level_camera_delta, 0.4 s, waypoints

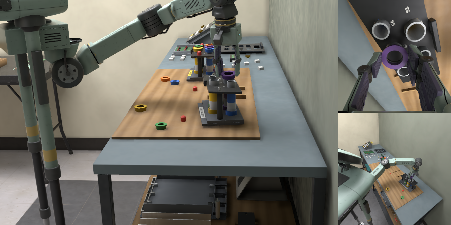R 174 339 1452, 7 99 15, -90 0 43, 44. Base. Camera 502, -1 31 95, 100 5 0

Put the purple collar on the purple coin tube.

R502504504495500502491 B500500500
